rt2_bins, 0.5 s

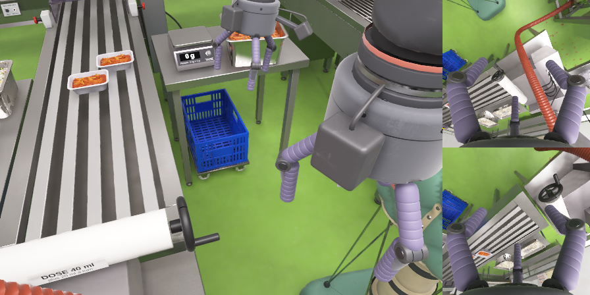R 536 -182 1294, 16 10 -98, 2 99 10, 102. L 528 217 1386, 0 0 -100, 0 100 0, 102. Camera 667 369 1641, -10 -71 -69, -99 17 -3

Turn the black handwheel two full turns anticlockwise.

0 132 170 73 175 81 95 0 128 129 128 128 128 128 0
